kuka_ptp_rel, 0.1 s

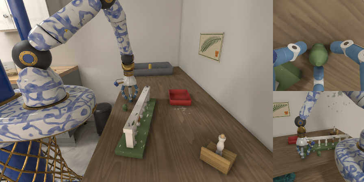R joints -24 49 27 111 -41 31 -19, 354 311 25, -1 0 -100, -15 99 0, 42, tips 0 -29 146, 26 15 146, -25 15 146. Torso joints 582. Base. Camera 448 -472 391, -6 92 -38, 100 4 -6

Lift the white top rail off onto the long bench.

PTP_REL {A1 0.60, A2 -1.88, A3 0.81, A4 0.42, A5 1.84, A6 1.21, A7 1.05}
GRIP(55.6)
SET_thumb({thumb_x 0.0, thumb_y -5.9, thumb_z 0.0})
SET_index({index_x 5.0, index_y 2.9, index_z 0.0})
SET_middle({middle_x -5.5, middle_y 2.9, middle_z 0.0})
